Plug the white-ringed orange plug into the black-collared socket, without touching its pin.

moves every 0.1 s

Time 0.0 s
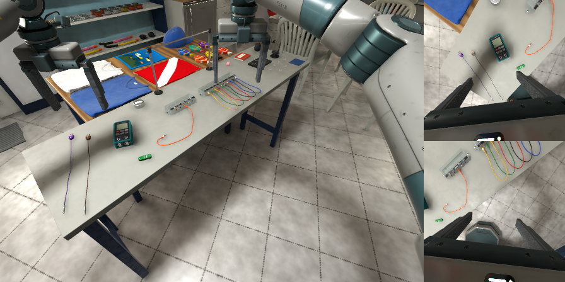C544 R521580403501600500600499503128e578533342 L405585372500600500600500502128e360548307

R501499499 L501499499
L509500501500501500500e504496504
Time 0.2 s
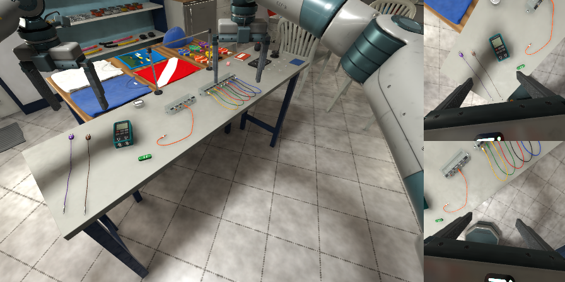C544 R521580403501600500600499503128e578533342 L405585373500600500600500502128e360548307

L521502506500504500484e510489510
L538507512500508500500e518480517
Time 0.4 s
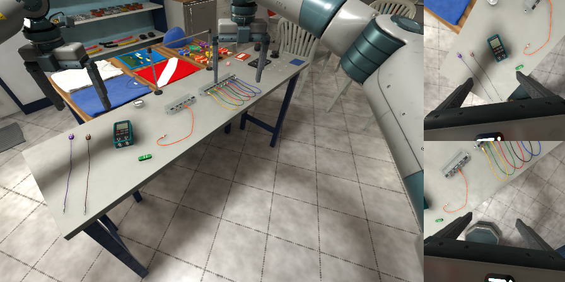C544 R521580403501600500600499503128e578533342 L408585374500600500600500500113e361547308

L553514517500513500464e528476526
L562522521500518500500e534480530
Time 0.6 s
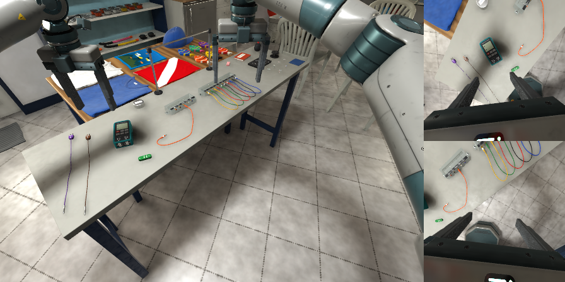C544 R521580403501600500600499503128e578533342 L416588377500600499600500493090e364543311

L564529522501522500476
R501499498 L562535522501526500500
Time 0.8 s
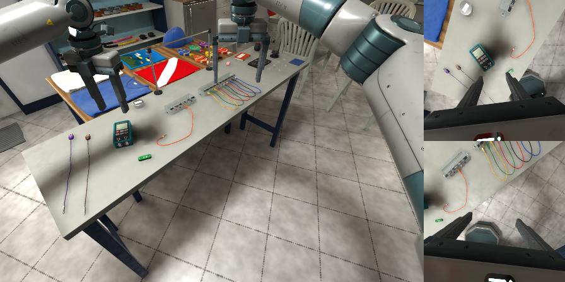C544 R521580403501600500600499503128e577533342 L426593380500600500598500481066e370540316

L559542522501528500484
L555548521500531500500
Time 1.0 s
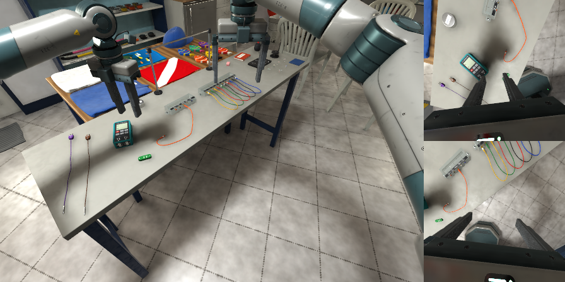C544 R521579403501600500600499503128e577533342 L436600384500600500594500465050e377543321

L551553521501532500500
L544555518501531499500
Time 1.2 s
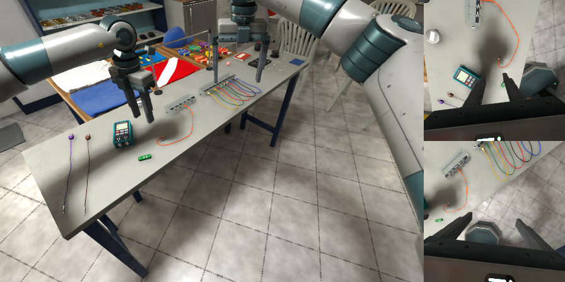C544 R521580403501600500600499503128e577533342 L444608387499600499586500449050e383547326

L535554514501527499500
L524547510501520499500
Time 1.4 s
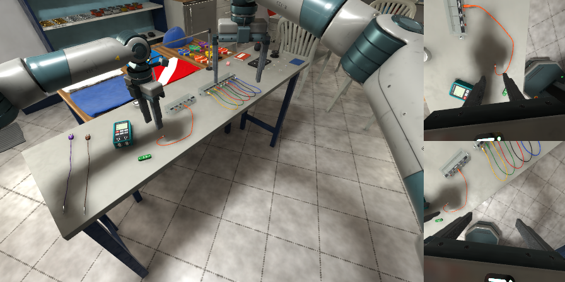C544 R521580403501600500600499503128e577533342 L449617390500600499577500437050e388552329

L514537505
L507523503
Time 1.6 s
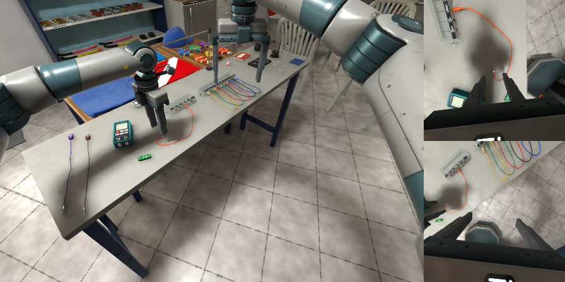C544 R521580403501600500600499503128e578533342 L451623391500600499573500432050e391555331

L503512500
hold
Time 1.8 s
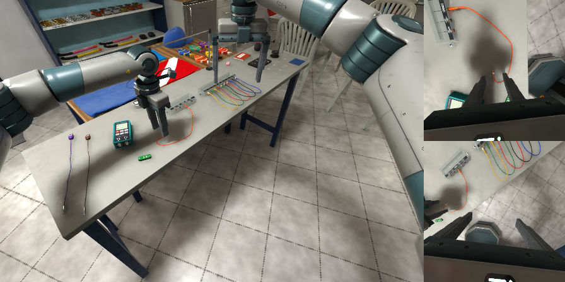C544 R521579403501600500600499503128e578533342 L452625391500600500573500431050e391557331

hold
hold
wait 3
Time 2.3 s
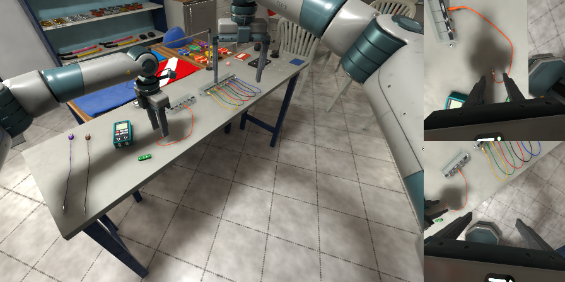C544 R521579403501600500600499503128e578533342 L452625391500600500573500432050e391557331

L501498498
hold
hold
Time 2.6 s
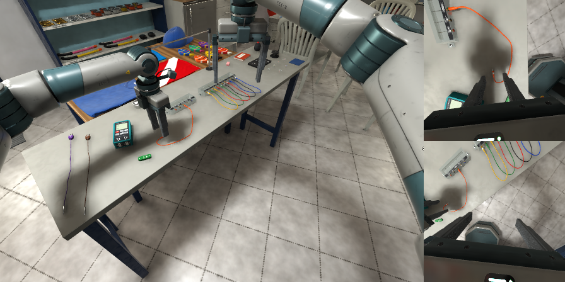C544 R521579403501600500600499503128e578533342 L452625391500600500573500432050e391557331

L500498498
hold
hold
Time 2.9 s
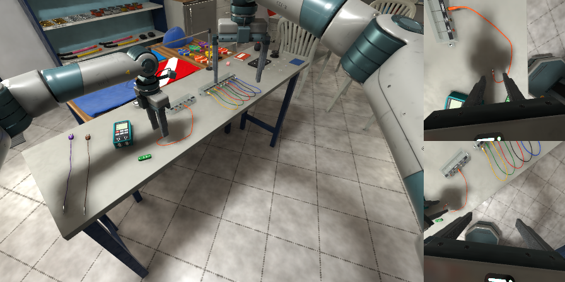C544 R521579403501600500600499503128e577533342 L452625391500600500573500432050e391557331

L501499499500500500489
L501503500e505496503
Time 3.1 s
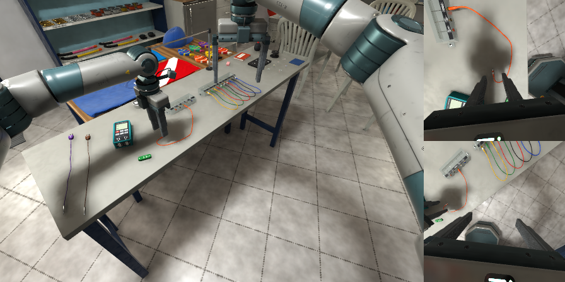C544 R521579403501600500600499503128e578533342 L452625391500600500573500432039e391557331

L500507500500500501480e504494502
L500507500e504494502
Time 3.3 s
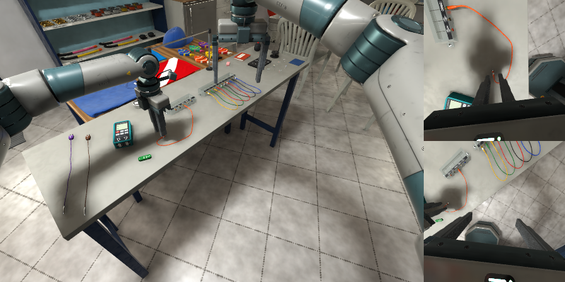C544 R521580403501600500600499503128e578533342 L452627391500600500573500432024e391556331

hold
L500501499
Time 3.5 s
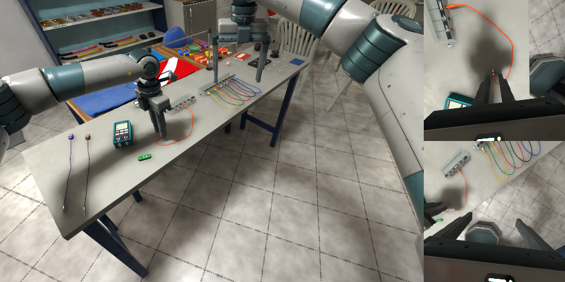C544 R521580403501600500600499503128e577533342 L452627391500600500573500432024e391555331

hold
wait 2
L500506500500498499500
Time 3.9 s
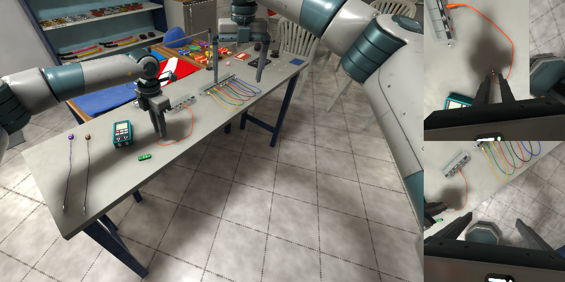C544 R521579403501600500600499503128e577533342 L452627391500600500573500432024e391555331

L499513501500496499500
L499518501
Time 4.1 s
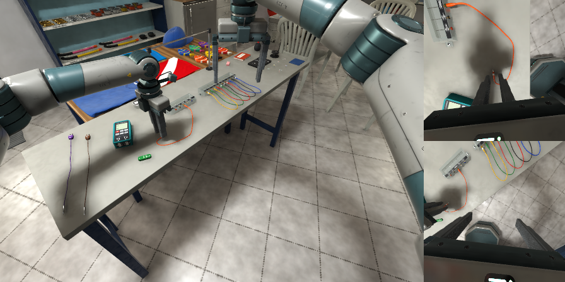C544 R521579403501600500600499503128e577533342 L452629391500600500574500433024e391556331

L499519500500497500500
L500516500
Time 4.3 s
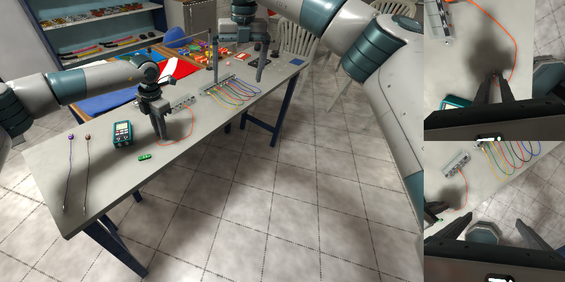C544 R521579403501600500600499503128e578533342 L451632391500600500575500434024e391558331

L501513499
L501509499
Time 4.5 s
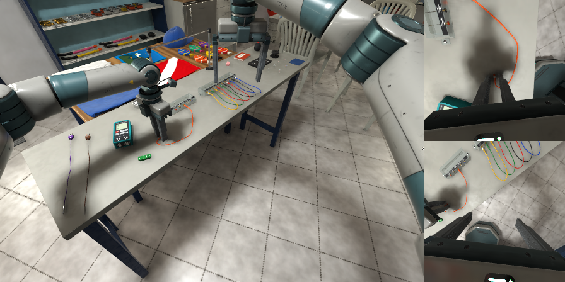C544 R521579403501600500600499503128e577533342 L451634392500600500576500435024e392559331

hold
hold
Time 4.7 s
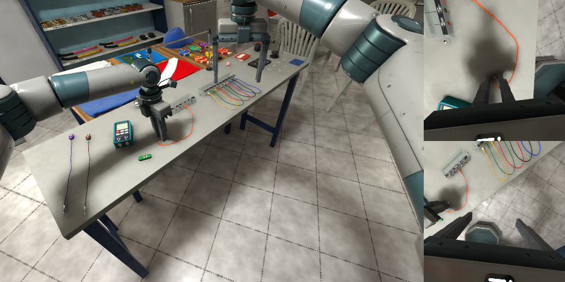C544 R521579403501600500600499503128e577533343 L451634392500600500576500435024e392559332

hold
R500500500
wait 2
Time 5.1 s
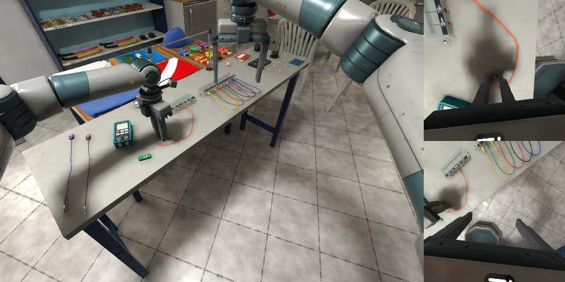C544 R521579403501600500600499503128e577533343 L451634392500600500576500435024e392559332

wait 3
L500503498500500500496
L500500498500500500489
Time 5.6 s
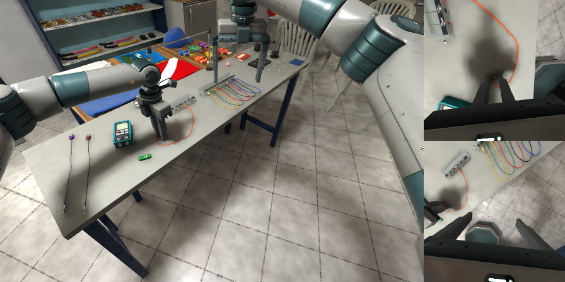C544 R521579403501600500600499503128e577533343 L451634392500600500576500435023e392559332

hold
L500501498
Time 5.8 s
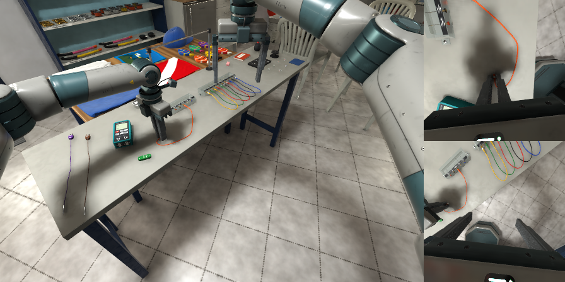C544 R521580403501600500600499503128e577533342 L451634392500600500576500435014e392559331

hold
L500501498500500500487
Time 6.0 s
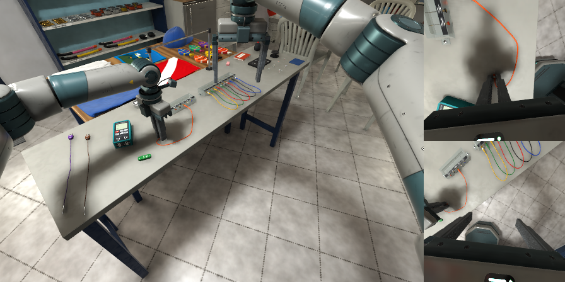C544 R521579403501600500600499503128e577533342 L451634392500600500576500435014e391559331

R501499499
hold
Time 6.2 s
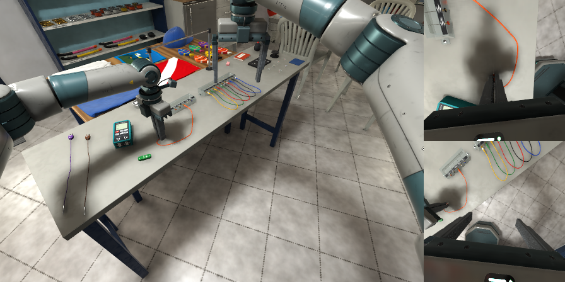C544 R521579403501600500600499503128e577533342 L451634391500600500576500435004e391559331

hold
L501500499
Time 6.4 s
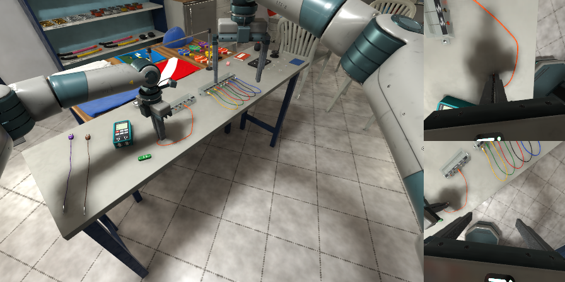C544 R521579403501600500600499503128e577533342 L451634391500600500576500435004e391559331

L502494500500499499500
L504487502499496499500
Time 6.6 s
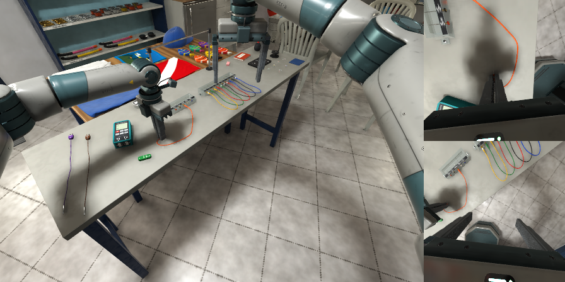C544 R521579403501600500600499503128e577533342 L452633391500600500576500435004e391559331

L509481506498488497500
L514479509496479494500
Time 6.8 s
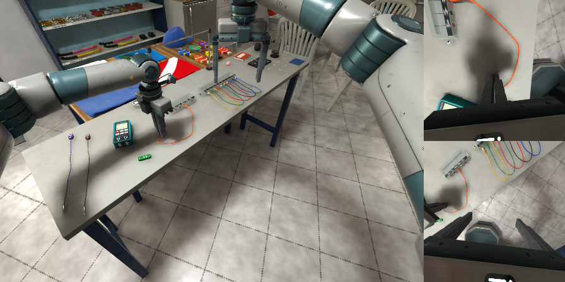C544 R521579403501600500600499503128e577533342 L453630392502600499580498440004e392558331

L518482513495472492500
L521485517495467490500
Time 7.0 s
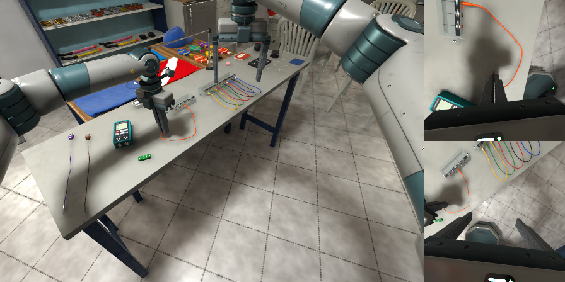C544 R521579403501600500600499503128e577533342 L456628395507600496588492454004e394557332

L523489519496465489500
L524491521497464488500
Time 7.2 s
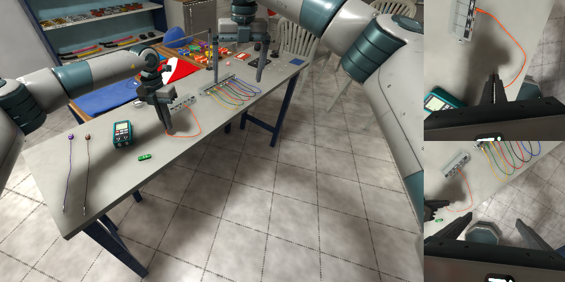C544 R521579403501600500600499503128e577533342 L459626398514599496595486473004e397558333

R500499498 L524494522499464488500
L523496524500463488500
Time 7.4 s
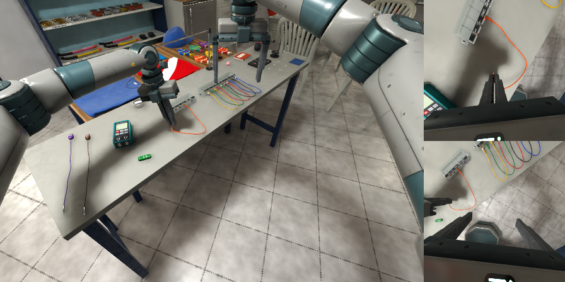C544 R521579403501600500600499503128e577533342 L463625402521598498597479492004e398559334

L522498526501463488500
L522499528502463488500
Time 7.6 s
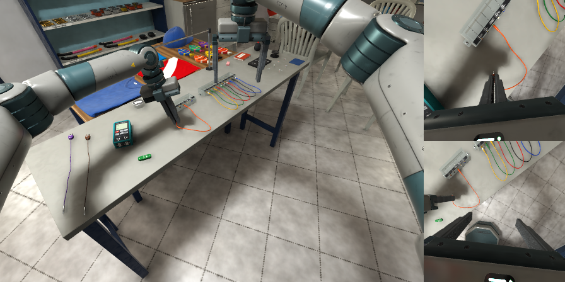C544 R521579403501600500600499503128e577533342 L466625405525597502596474508004e399560334

L521500530503464488500
L520502531505464488500
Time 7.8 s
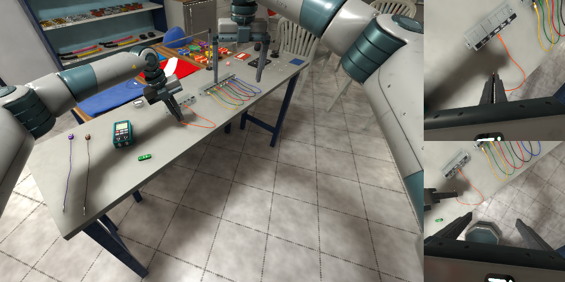C544 R521579403501600500600499503128e577533342 L470625411531594511589467531004e399561334

L518503533506464488500e503509501
L515505535507464489500
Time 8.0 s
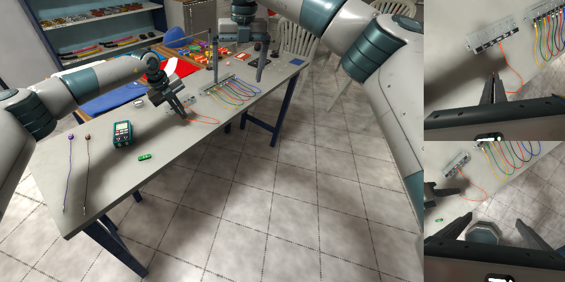C544 R521579403501600500600499503128e577533342 L473626417534592520579460547004e399563334

L510507537507469491500
L504510536506475493500
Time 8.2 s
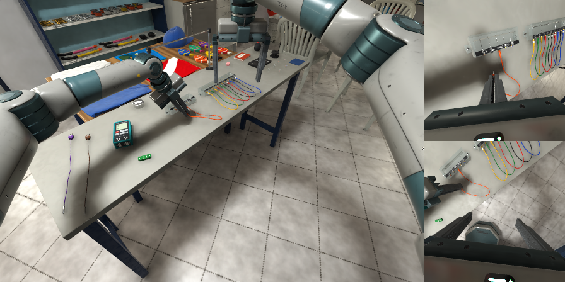C544 R521579403501600500600499503128e577533342 L474627423534589529567455558004e400564334

L498510530504484496500
L493508522
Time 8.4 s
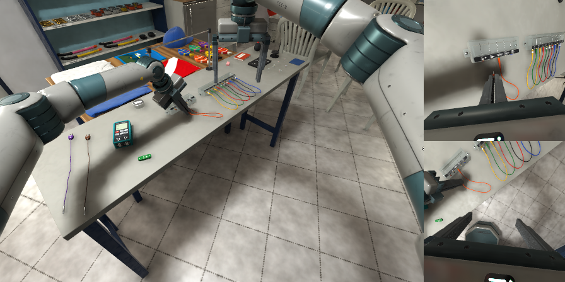C544 R521579403501600500600499503128e577533342 L474630428534588534561452563004e402566335

L493504512
L496501505501499500500
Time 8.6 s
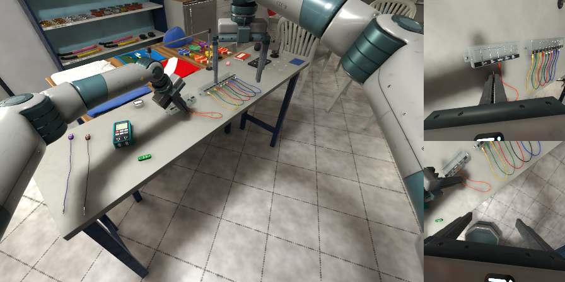C544 R521580403501600500600499503128e577533342 L473630430534588535560452564004e403566335

L499500500
hold
hold
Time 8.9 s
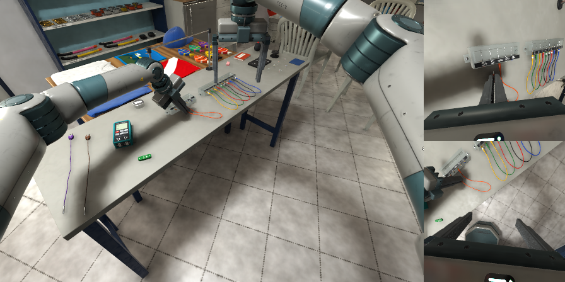C544 R521579403501600500600499503128e578533342 L473630430533587535560451564004e403567335

hold
hold
hold
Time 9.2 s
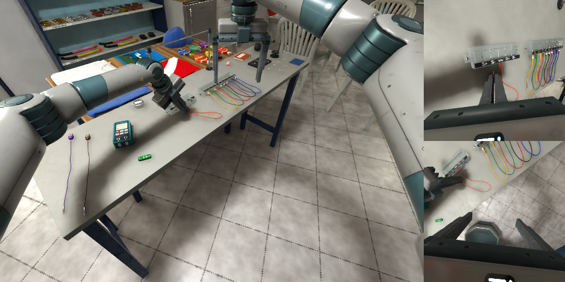C544 R521579403501600500600499503128e577533342 L473631430533587535560451564004e403567335

L496498503
L491498506500501500500
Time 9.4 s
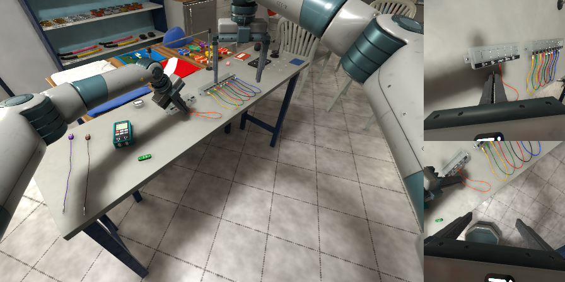C544 R521579403501600500600499503128e577533342 L472630431533587535560451564004e403567335

L490498507
L492499505
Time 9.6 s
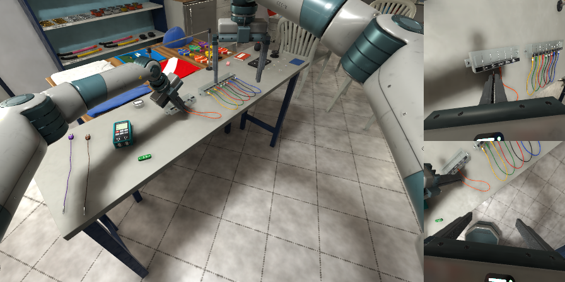C544 R521579403501600500600499503128e577533342 L470630432534587535560451563004e403567335

L495499503
L497499502
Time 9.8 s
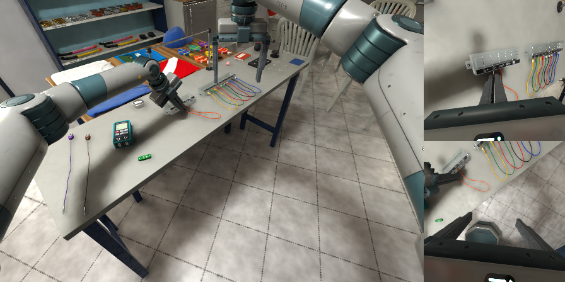C544 R521579403501600500600499503128e578533342 L470630433534587535560451563004e403567335

L496499503
L495499503
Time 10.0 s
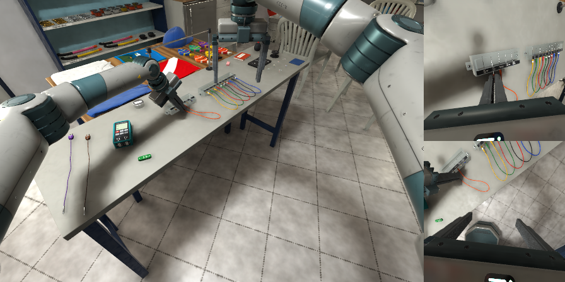C544 R521579403501600500600499503128e577533342 L469630433534587535560452563004e404567335

L496499503
hold
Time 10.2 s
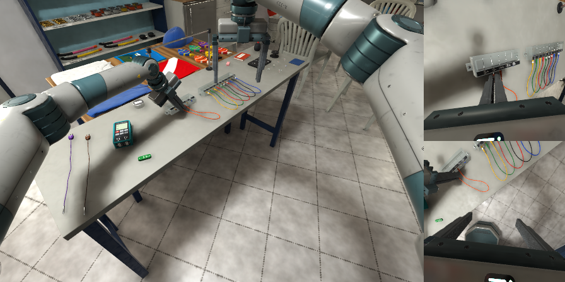C544 R521579403501600500600499503128e577533342 L469630434534588534560452563004e404567336

hold
L498499501
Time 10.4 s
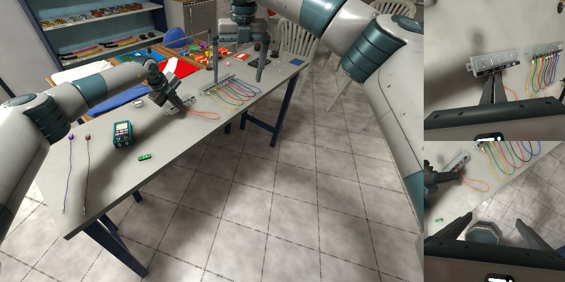C544 R521579403501600500600499503128e577533342 L469630434534588534560452563005e404567336

hold
hold
L496499503
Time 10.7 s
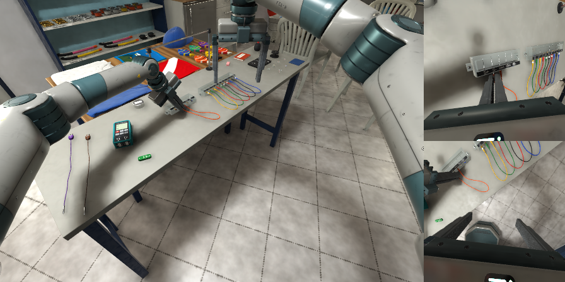C544 R521579403501600500600499503128e577533342 L469630434534588534560452563005e404567336

L495499504
L494499506
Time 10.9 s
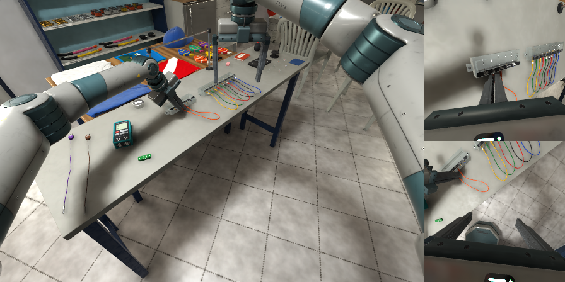C544 R521579403501600500600499503128e577533342 L468630434534588534561452563005e404567336

L493499506
hold
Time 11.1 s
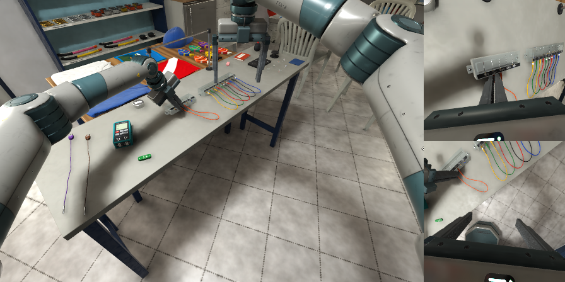C544 R521579403501600500600499503128e577533342 L467630435534588534560452563005e405567336

hold
L499499501
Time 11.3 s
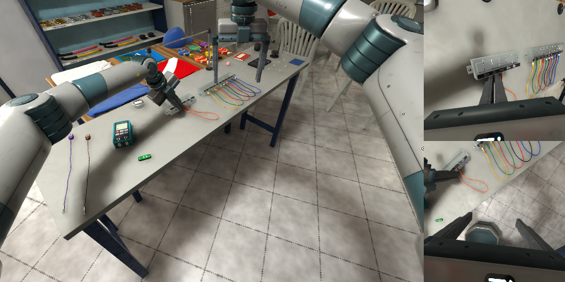C544 R521579403501600500600499503128e577533342 L467630435534588534561452563005e405567336

L501499499
L502499498
